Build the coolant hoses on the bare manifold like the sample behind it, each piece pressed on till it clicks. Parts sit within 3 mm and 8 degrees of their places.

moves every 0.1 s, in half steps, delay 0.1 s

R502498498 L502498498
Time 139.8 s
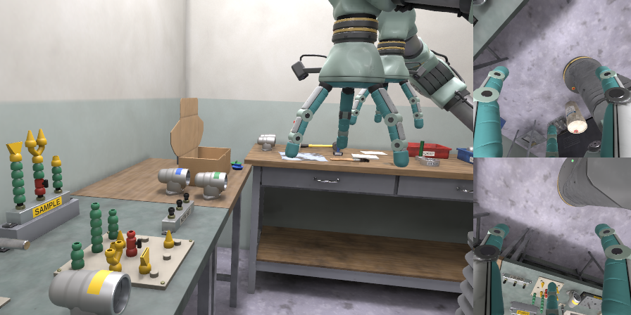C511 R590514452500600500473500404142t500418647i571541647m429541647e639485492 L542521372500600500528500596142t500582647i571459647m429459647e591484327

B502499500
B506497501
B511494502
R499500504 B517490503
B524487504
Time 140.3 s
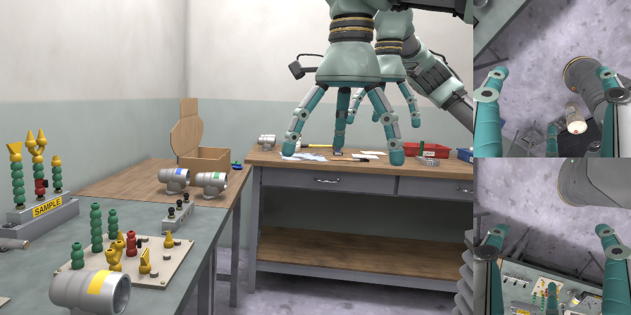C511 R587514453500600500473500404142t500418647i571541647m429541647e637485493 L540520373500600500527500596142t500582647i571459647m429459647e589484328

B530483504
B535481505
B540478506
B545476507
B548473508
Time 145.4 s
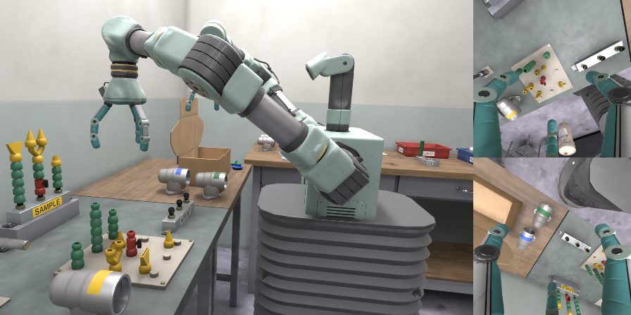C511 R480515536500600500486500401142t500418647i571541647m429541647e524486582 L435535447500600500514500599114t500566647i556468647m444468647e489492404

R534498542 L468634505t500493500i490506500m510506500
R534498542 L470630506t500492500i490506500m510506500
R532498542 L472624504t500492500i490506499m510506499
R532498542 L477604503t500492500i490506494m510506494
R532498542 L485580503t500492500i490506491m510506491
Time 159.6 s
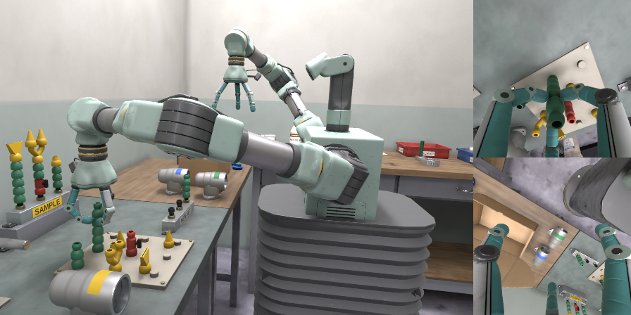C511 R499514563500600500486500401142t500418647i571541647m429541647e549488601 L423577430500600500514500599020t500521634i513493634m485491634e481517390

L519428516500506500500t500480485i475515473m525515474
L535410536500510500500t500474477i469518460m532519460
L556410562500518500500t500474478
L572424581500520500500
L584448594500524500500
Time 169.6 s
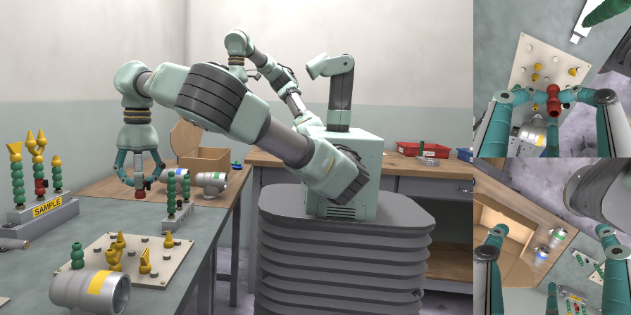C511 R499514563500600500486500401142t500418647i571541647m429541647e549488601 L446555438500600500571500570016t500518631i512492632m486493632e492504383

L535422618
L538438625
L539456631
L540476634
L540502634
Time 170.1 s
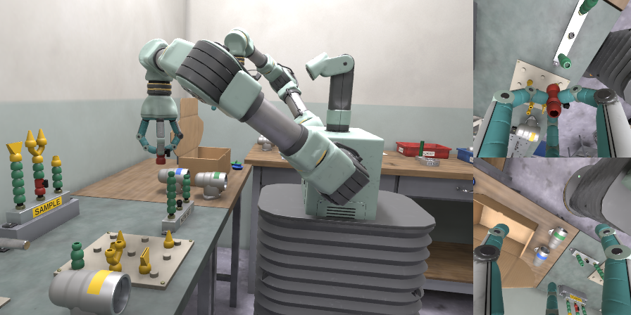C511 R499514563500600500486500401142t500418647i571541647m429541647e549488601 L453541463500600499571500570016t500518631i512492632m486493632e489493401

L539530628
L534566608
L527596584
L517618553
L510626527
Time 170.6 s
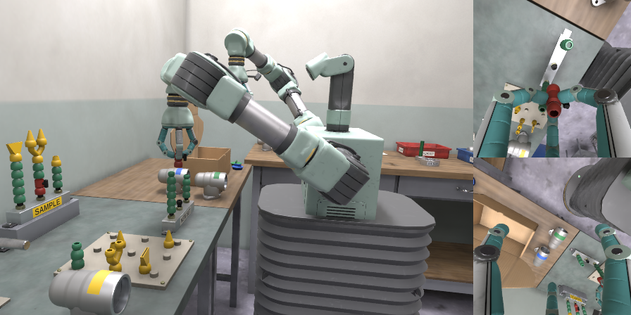C511 R499514563500600500486500401142t500418647i571541647m429541647e549488601 L460552487500600499571500571016t500518631i512492632m486493632e483496420

L507610508
L504586499
L503550497
hold
hold
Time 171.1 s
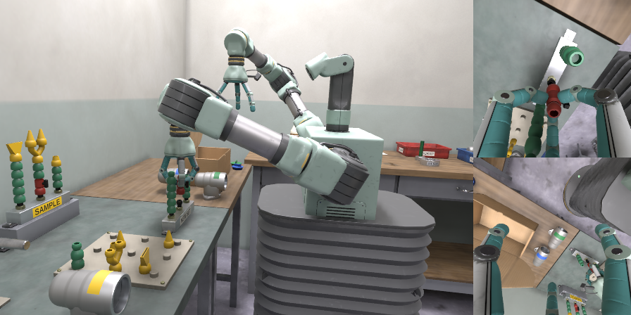C511 R499514563500600500486500401142t500418647i571541647m429541647e549488601 L461571489500600500571500570016t500518631i512492632m486493632e477508421

hold
hold
Lm532516463
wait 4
L501498496
hold
hold
L499502496502514500500
L497510493502528500500i471520463
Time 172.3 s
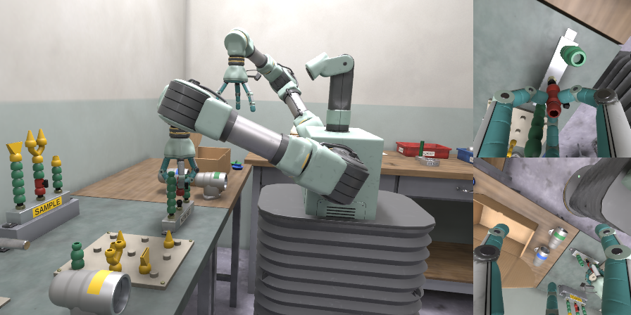C511 R499514563500600500486500401142t500418647i571541647m429541647e549488601 L460572489500600500571500570016t500518631i512492632m486493632e476509421

L497518493500528500500
L499526496
L500532498
L499538496
L501538496
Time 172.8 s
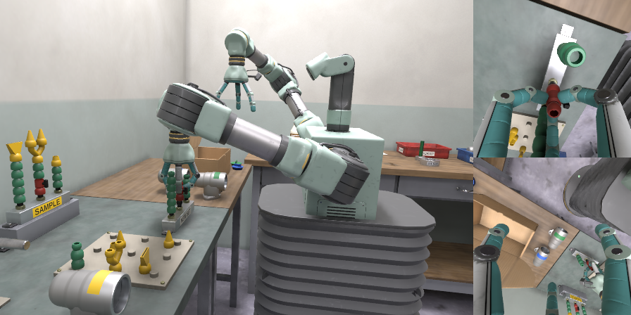C511 R500514563500600500486500401142t500418647i571541647m429541647e549488601 L460576489500600499580500561016t500518631i512492632m486493632e475511421

L501532496
L501530496
L501536496i470518464m531517464
L501538496
hold
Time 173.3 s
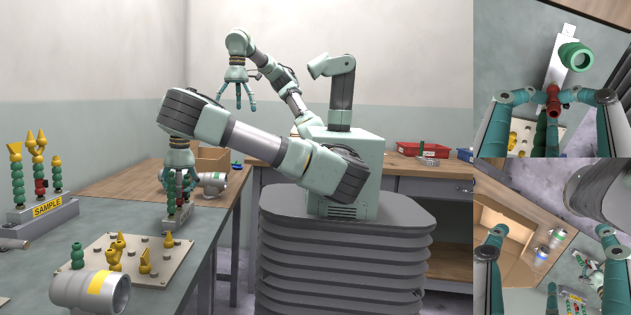C511 R500514563500600500486500401142t500418647i571541647m429541647e549488601 L460579489499600500579501561016t500518631i512491631m486493631e475513420

L501524494
L501512494
L501500494
L501492494
L501490494
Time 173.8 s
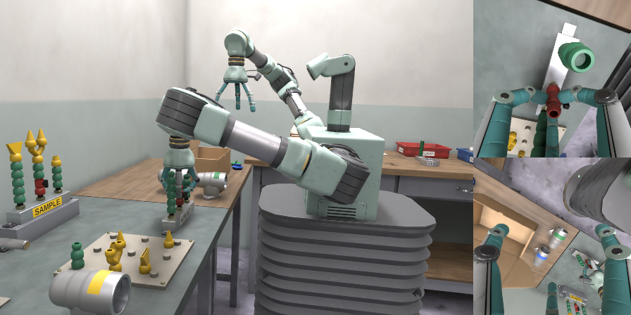C511 R499515563500600500486500401142t500418647i571541647m429541647e548488601 L460579489499600500579501561016t500518631i512492632m486493632e475513420

hold
hold
L501494496t500481486i475515474m526514474
Lt500493496i490506493m511506493
L501476496t500501500i500500501m500500501
L501452496t500502500i502499500m499499500
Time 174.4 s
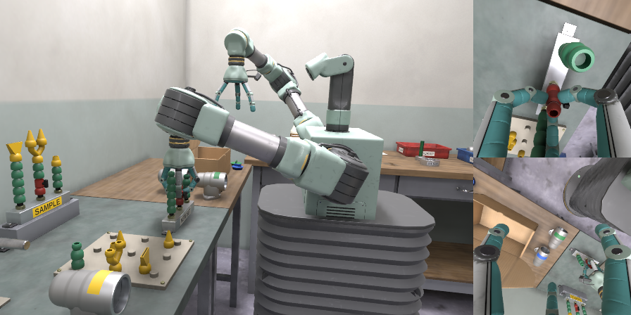C511 R499514563500600500486500401142t500418647i571541647m429541647e549488601 L460579489499600500579501561016t500518631i512492632m486493632e475512420

L501414496t500503499i503498499m497498499
L501382496502502500500t500504499i503498498m497497498
L501362494t500511501i511494500m488490500
L498358489t500514505i516492505m483488505
L490372471500504500500t500512505i514493505m487491505
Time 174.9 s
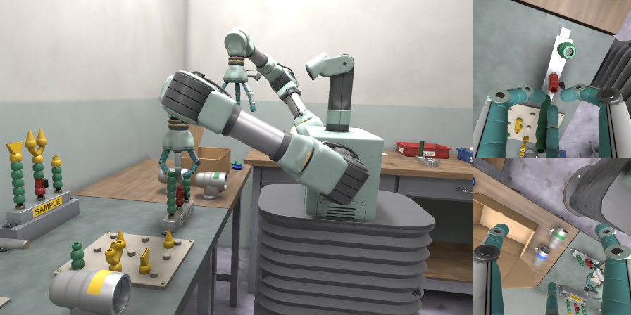C511 R499514563500600500486500401142t500418647i571541647m429541647e549488601 L460563488499600500580500561027t500524631i517489632m482491632e479503420

L479396446t500506504
L466438413500506500500t500502502
L457476388500508498500
L450516374500508498500
L448540372500510500500
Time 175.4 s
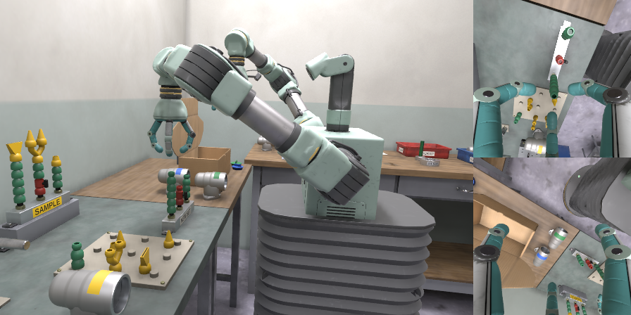C511 R499514563500600500486500401142t500418647i571541647m429541647e549488601 L455544477500600500582500558055t500535637i531482637m469482637e486493414

L451560377500508500500
L454570383500510502500
L455578388498508500500
L457582390498510502500
L458586394500508500500
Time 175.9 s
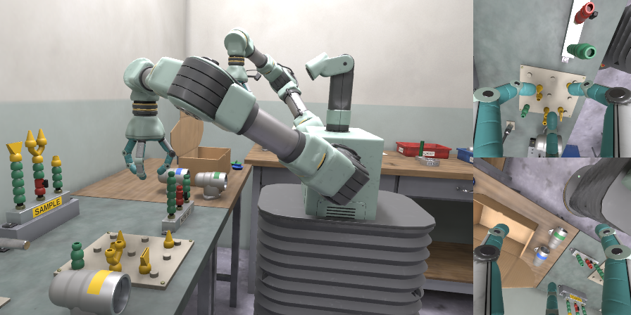C511 R499514563500600500486500401142t500418647i571541647m429541647e549488601 L444556452500600501585500552055t500536637i531482637m469482637e486501395

L459590397500508500500
L461596405500508500500
L466596415
L475586435500504502500
L485568456
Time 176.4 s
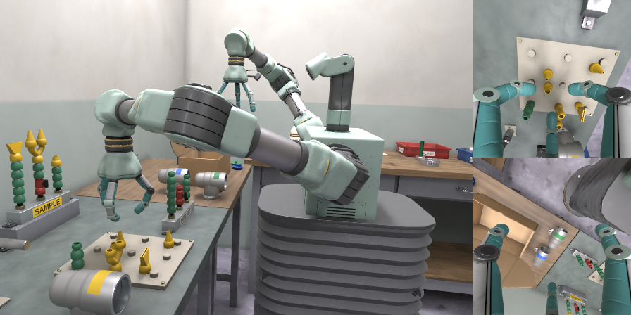C511 R499514563500600500486500401142t500418647i571541647m429541647e549488601 L436575432501600500588499547056t500536637i531482637m469482637e487513383

L493540478
L498518491
hold
hold
hold
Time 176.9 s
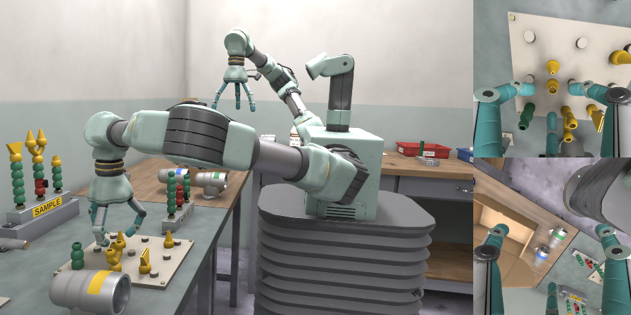C511 R499514563500600500486500401142t500418647i571541647m429541647e549488601 L433584426500600500588500547056t500536637i531482637m469482637e487519379

hold
hold
hold
hold
L503496503
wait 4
L502518500t500495496i496503496m505503496
L504536501
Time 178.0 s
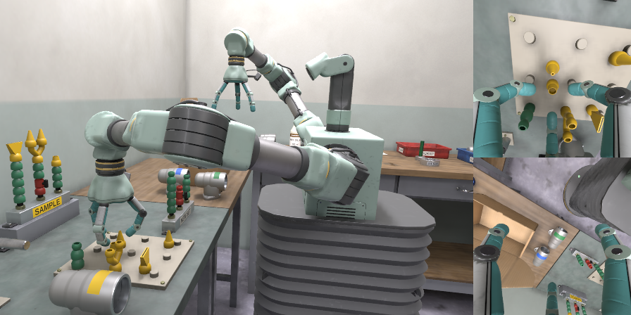C511 R499514563500600500486500401142t500418647i571541647m429541647e549488601 L433584426500600500588500547056t500536637i531482637m469482637e487519380

L504550501t500496496i496502496
L504548501i496502499m503502499
L502536500m505503499
L502524500t500499500i495503500m505503500
L502510500t500498500i495503500m504503500
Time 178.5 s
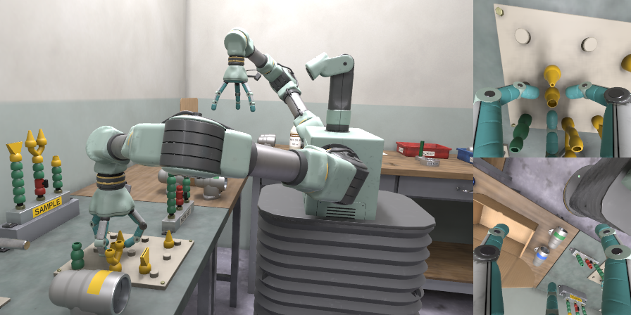C511 R499514563500600500486500401142t500418647i571541647m429541647e549488601 L434593427500600500588500547043t500531632i525485633m475486633e485523379

Lt500497500i495503499m504503500
Lt500496500i495503500m504503500
Lt500495500i495503500m505502500
Lt500495500m505502500
Lt500496500i495503500m505502500
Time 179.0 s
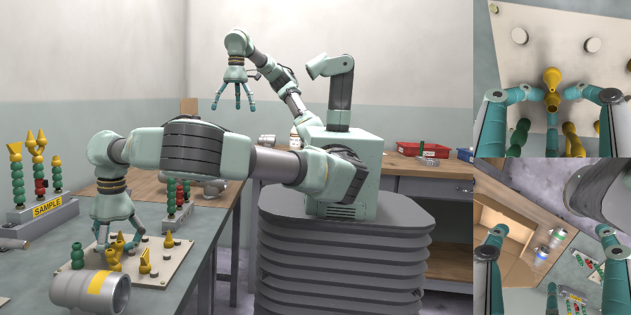C511 R499514563500600500486500401142t500418647i571541647m429541647e549488601 L434594427500600500588500547029t500526633i518489633m482490633e485524379

Lt500496500i495503500m504503500
L502494500t500496500i495503500m505503500
L502478500t500499499i497501498m503501498
L504454501t500496497i493504494m508504494
L506422511t500492494i488507490m512507490
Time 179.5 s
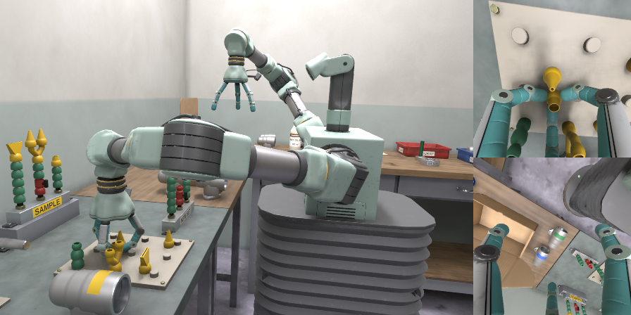C511 R499514563500600500486500401142t500418647i571541647m429541647e549488601 L434594427500600500588500547021t500522633i515492634m485492634e485524379

L512396527500498500500t500491494i487507490m512507490
L521384552500496500500t500491495i488506492m512506492
L531386574500492500500t500492496
L537396592500488500500
L541406603500486500500
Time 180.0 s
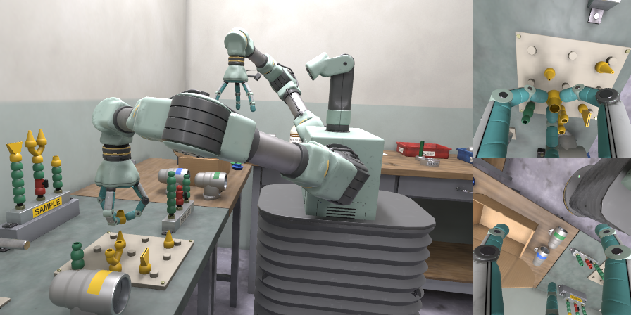C511 R499514563500600500486500401142t500418647i571541647m429541647e549488601 L436575433500600500587500549019t500521632i514492632m486492632e487513383

L543414610500486500500
L546420615500486500500
L548428617500486498500
L547434621500486498500
L549442623500486500500
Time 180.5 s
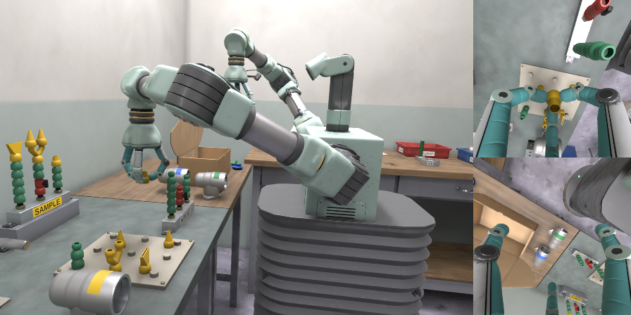C511 R499514563500600500486500401142t500418647i571541647m429541647e549488601 L444557456500600500582500557019t500521632i514492632m486492632e485502398

L550448626500486500500
L552458628500486500500
L552470628500486500500
L553488631502486500500
L552506628502486500500
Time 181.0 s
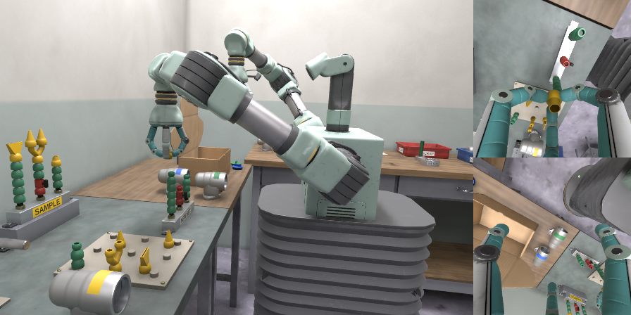C511 R499514563500600500486500401142t500418647i571541647m429541647e549488601 L454547482500600500576500565019t500521632i514492632m486492632e484495419

L546538615502488500500
L539564593500490500500
L525576561
L515570532
L506546510502498500500
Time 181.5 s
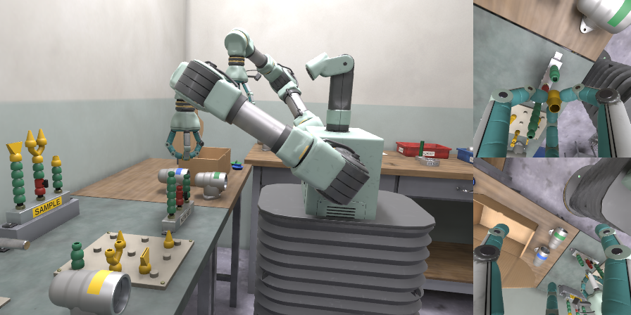C511 R499514563500600500486500401142t500418647i571541647m429541647e549488601 L463555505500600499570501571019t500521632i514492632m486492632e481499437

hold
hold
hold
L502498498
hold
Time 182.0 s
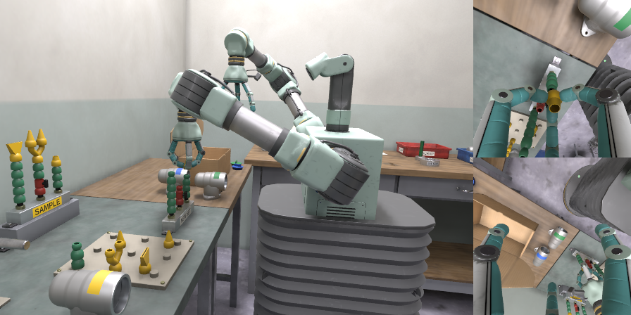C511 R499514563500600500486500401142t500418647i571541647m429541647e549488601 L463561507500600500570500572019t500521632i514492632m486492632e480503438

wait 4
L503498497
L501498494
hold
hold
L503498497
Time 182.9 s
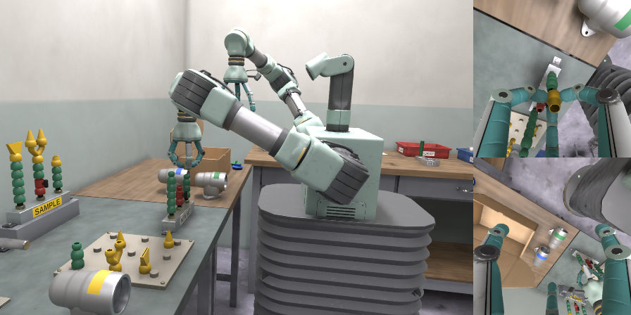C511 R499514563500600500486500401142t500418647i571541647m429541647e549488601 L463562506500600500570500572019t500521632i514492632m486492632e479503438

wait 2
L499506496502500498500t500485491i479510483m520511483
L497516493505500497500t500477483i471515469m528516469
L497526493t500475481i469517464m530518465
L499528496m531518464
L500528498
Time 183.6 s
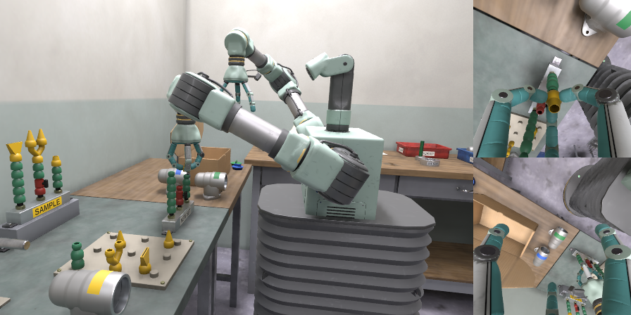C511 R499514563500600500486500401142t500418647i571541647m429541647e549488601 L463564506501600502570498572019t500520632i514492632m486492632e478505436

L502528498t500476480
L502528498i468517463
L503528497
L501528496
L501534496
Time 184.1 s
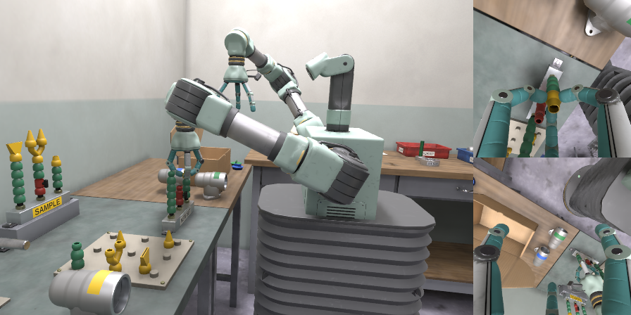C511 R500514563500600500486500401142t500418647i571541647m429541647e549488601 L463569506501600502570498572019t500520631i514491632m486491632e477508436

L501536496i469518464
hold
L501522496
L500510498
L500498498
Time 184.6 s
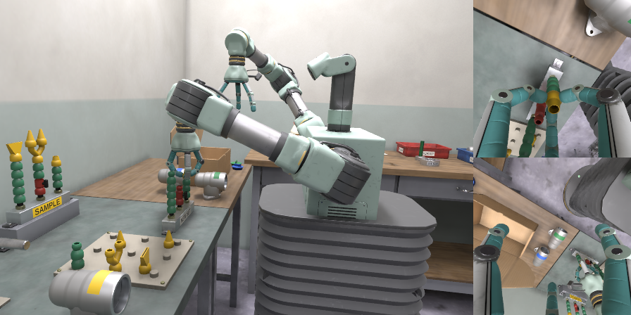C511 R500514563500600500486500401142t500418647i571541647m429541647e548488601 L463569506500600503570498572020t500520630i515492631m486491631e476508435

L502490498
L503488497
hold
L503488497500500500500
hold
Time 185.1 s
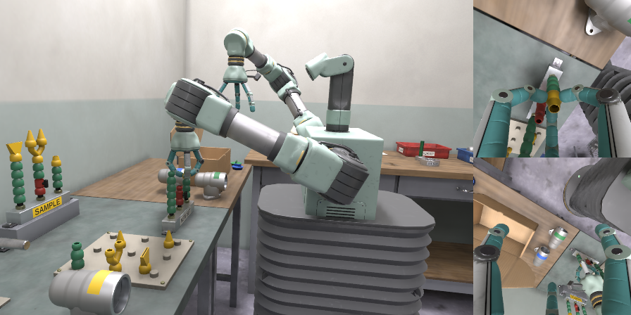C511 R499514563500600500486500401142t500418647i571541647m429541647e549488601 L462569506502600502570498572019t500520631i514492632m487492632e477508436

hold
L502490498
L502492498t500486491i481511484m519511484
L502496498t500500499i499500500m501500500
L503486497t500502500i501499500m499499500
L503470497t500503500i502499500m498499500
L497444487t500504500i503498499m497498499
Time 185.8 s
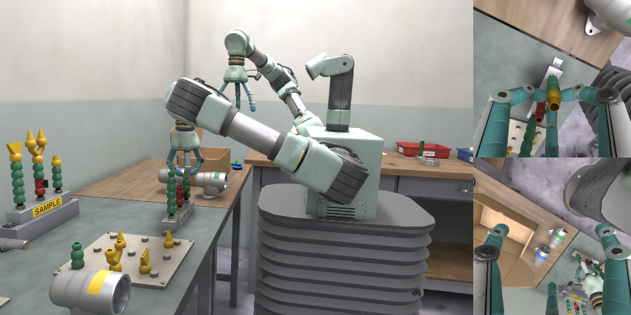C511 R499514563500600500486500401142t500418647i571541647m429541647e549488601 L463568506501600502570498572022t500522631i515491633m486491633e477507436

L490420473t500507500i507496500m492496500
L477412446t500511503i514492503m485492503
L465420417t500510504i513492505m486492505
L456442394
L449464380
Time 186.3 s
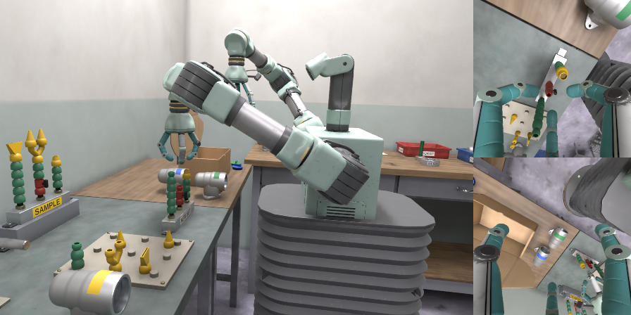C511 R499514563500600500486500401142t500418647i571541647m429541647e549488601 L458553497501600502570498572050t500534635i528484636m472483636e481499431

L446486373
L444500373498500502500t500500501m499500500
L446510373
L446516373
L446524373t500501501
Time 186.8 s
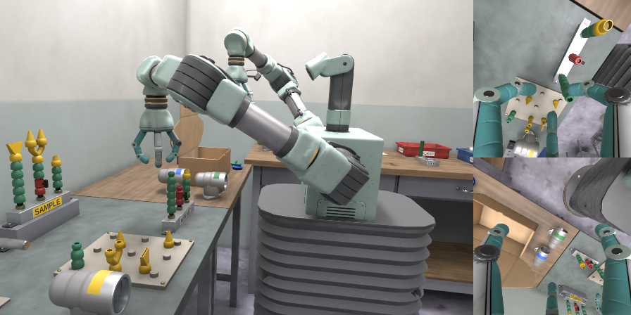C511 R499514563500600500486500401142t500418647i571541647m429541647e549488601 L447551472501600501570498572055t500535636i531482637m469482637e483498413

L446528373
L446534375
L447536378
L449542380498500502500
L448544382
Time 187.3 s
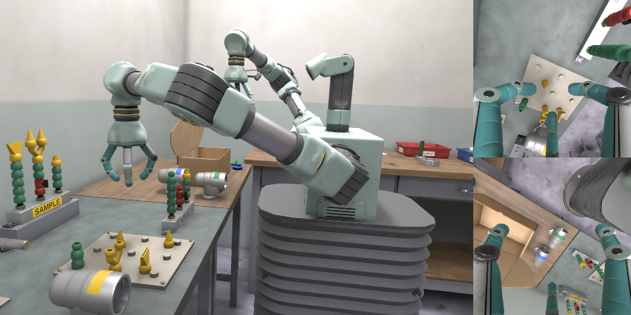C511 R499514563500600500486500401142t500418647i571541647m429541647e549488601 L435558446501600501570498572056t500536637i531482637m469482637e485503397

L450550382
L450552384
L451558387500500502500
L454562394
L463560410
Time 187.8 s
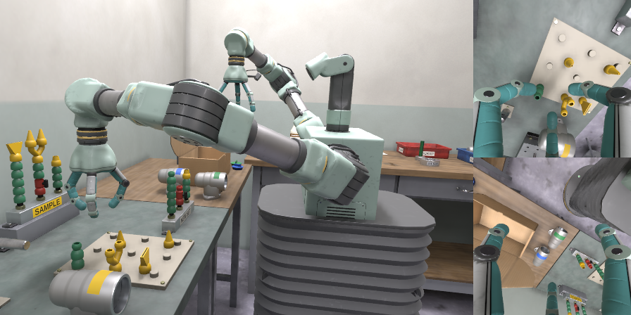C511 R499514563500600500486500401142t500418647i571541647m429541647e549488601 L425569422501600501570499572056t500536637i531482637m469482637e486510387

L473556435
L484540462
L494522482
hold
hold
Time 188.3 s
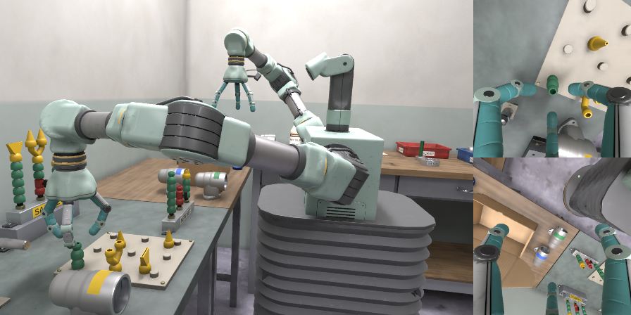C511 R499514563500600500486500401142t500418647i571541647m429541647e549488601 L420578411500600501570499572056t500536637i531482637m469482637e485518383

hold
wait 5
L503496503
hold
hold
hold
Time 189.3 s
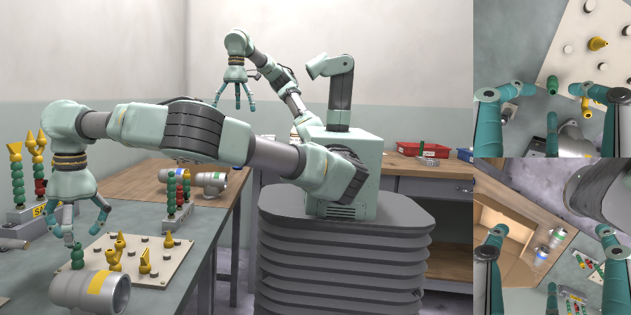C511 R499514563500600500486500401142t500418647i571541647m429541647e549488601 L420578412500600500570500572056t500536637i531482637m469482637e485518383

L502498500
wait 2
L502524500t500495495i496502495m504502495
L502552500
L504572501i496502496m504502496
L502572498t500499499i497502499m504502499
L502554500i496503500m504503500
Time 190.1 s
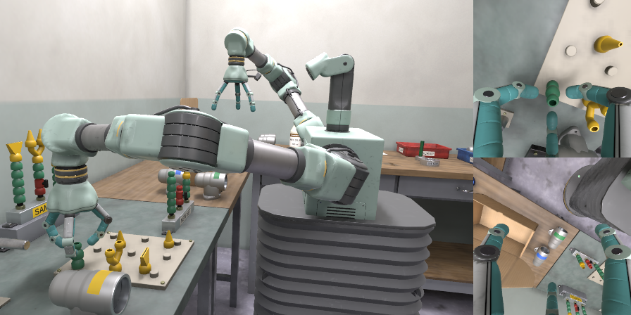C511 R499514563500600500486500401142t500418647i571541647m429541647e549488601 L420587412500600500570500572046t500531632i527484633m473484633e484521382

L502534498t500499500i496503500m504503500
L504516501t500497500i496503500m504503500
Li495502500m505502500
Li495502500m505502500
L502500500t500494500i495502500m505502500
